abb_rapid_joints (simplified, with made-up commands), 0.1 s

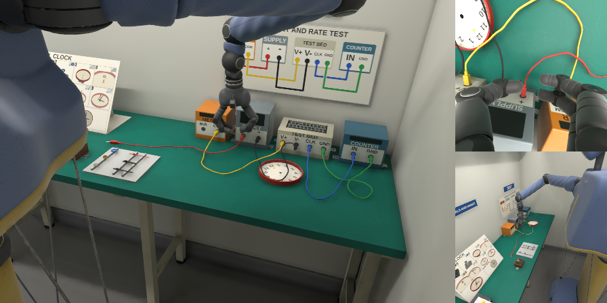R joints 92 55 -114 105 -69 -10 47, 713 -419 91, 6 -7 -100, -3 100 -7, 26, tips 0 -26 159, 15 23 160, -15 23 160. Torso joints 807. Base. Camera -488 -603 660, 87 15 -47, 19 -98 4
MoveAbsJ [92.5,55.3,-114.1,104.9,-69.1,-9.8,46.7], v10, fine, tool0;
g_MoveTo 26.5;
Set_thumb [0.0,-25.6,158.7];
Set_index [15.2,23.3,160.3];
Set_middle [-15.2,23.3,160.0];
Set_torso [806.9];
Set_base [0.0,0.0,0.0];

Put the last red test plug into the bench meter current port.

MoveAbsJ [93.7,52.4,-114.4,109.1,-69.5,-9.6,43.2], v400, fine, tool0;
g_MoveTo 26.0;
Set_thumb [0.0,-25.4,158.8];
Set_index [15.2,23.5,160.3];
Set_middle [-15.2,23.5,160.0];
Set_torso [810.8];
